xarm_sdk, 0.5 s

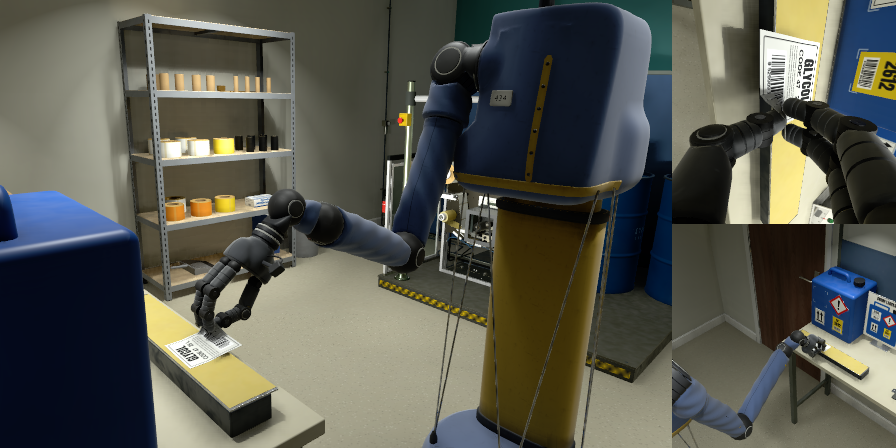R 965 -180 77, 68 -3 -73, 73 -3 68, 0, tips 0 -9 175, 15 8 177, -15 9 177. Base. Camera 1397 573 482, -69 -68 -25, -71 71 1
arm.set_servo_cartesian([964.7, -180.0, 77.0, 137.0, -0.2, 87.5])
arm.set_gripper_position(0)
arm.move_thumb(0.0, -8.6, 175.2)
arm.move_index(15.2, 8.0, 176.8)
arm.move_middle(-15.2, 8.6, 177.3)
base.move(0.0, 0.0, 0.0)

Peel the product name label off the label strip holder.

arm.set_servo_cartesian([961.1, -180.6, 83.9, 134.9, -0.1, 87.5])
arm.move_thumb(0.0, 10.7, 164.6)
arm.move_index(15.2, -6.4, 169.9)
arm.move_middle(-15.2, -6.9, 169.5)
base.move(0.1, 0.0, 0.0)
